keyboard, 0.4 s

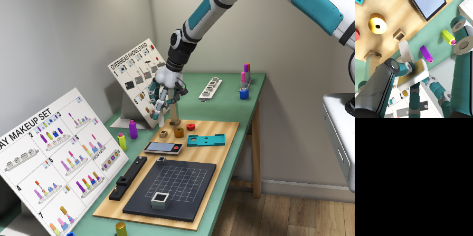R -116 525 1289, -43 89 14, -81 -45 37, 10, tips 0 -11 145, 90 -29 145, 7 12 145, -7 13 145, -95 -31 143. Base. Camera 670, -4 42 91, 100 10 0

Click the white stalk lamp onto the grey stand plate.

> r8 s61 q2 l1 z20 middle 1 -1 1 ring -1 0 0
